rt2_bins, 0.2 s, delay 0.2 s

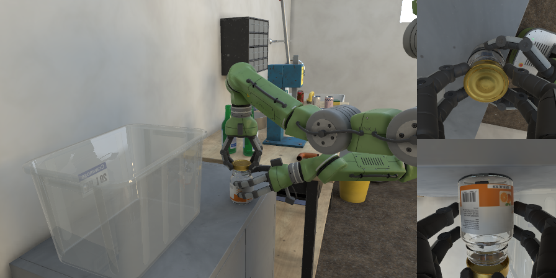R 542 -41 57, 94 6 -33, -6 100 0, 62, tips 19 -39 146, 18 39 146, -18 39 146, -18 -40 146. L 548 -42 121, 0 0 -100, -97 -26 0, 42, tips 19 28 146, 18 -30 146, -18 -30 146, -18 29 146. Camera 254 797 469, 41 -86 -29, -91 -42 -4

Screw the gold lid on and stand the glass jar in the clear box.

0 128 128 128 128 128 128 159 128 128 128 128 128 128 128 128 128 128 128 128 128 128 125 128 128 128 201 128 128 128 128 128 128 128 128 128 128 128 128
